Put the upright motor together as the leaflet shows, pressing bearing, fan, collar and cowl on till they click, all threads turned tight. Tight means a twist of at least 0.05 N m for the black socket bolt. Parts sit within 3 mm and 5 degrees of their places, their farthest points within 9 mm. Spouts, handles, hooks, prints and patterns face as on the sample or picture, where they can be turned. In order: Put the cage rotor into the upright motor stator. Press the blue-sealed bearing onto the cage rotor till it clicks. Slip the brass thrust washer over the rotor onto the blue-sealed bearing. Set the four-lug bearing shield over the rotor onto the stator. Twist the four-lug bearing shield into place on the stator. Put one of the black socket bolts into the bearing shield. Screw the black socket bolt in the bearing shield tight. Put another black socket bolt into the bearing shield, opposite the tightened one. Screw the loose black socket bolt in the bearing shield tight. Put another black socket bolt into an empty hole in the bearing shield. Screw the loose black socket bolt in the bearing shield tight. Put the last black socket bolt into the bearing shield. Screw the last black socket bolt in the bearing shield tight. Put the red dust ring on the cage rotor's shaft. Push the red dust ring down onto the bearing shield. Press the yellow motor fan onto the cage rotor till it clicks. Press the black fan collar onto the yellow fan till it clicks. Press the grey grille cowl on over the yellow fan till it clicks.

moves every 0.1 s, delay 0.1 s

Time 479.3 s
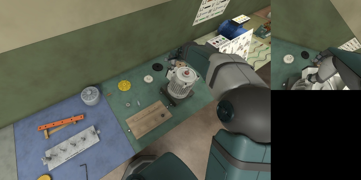C558 R553634378500600500504500600044t515518625i521577626m504578625e552547267 E558558

R452524506501492500500t500504499i500497499m500498499
R453525505501493500500t500503500i500496500m500495500
R454525505500493500500m500495500
R454526505500493500500m500496500
R454527505500493500500t500505499i500497499
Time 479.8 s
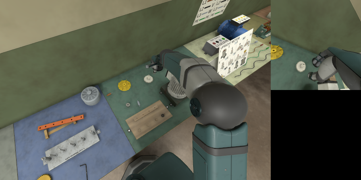C558 R528648381500600500490500600033t516523625i521570626m504571625e543554274 E558558

R455527504500493500500t500501500i500499500m500499500
R455527504501493500500
R455528504501494501500i500501500
R455529504500494501500
R456529504500494500500
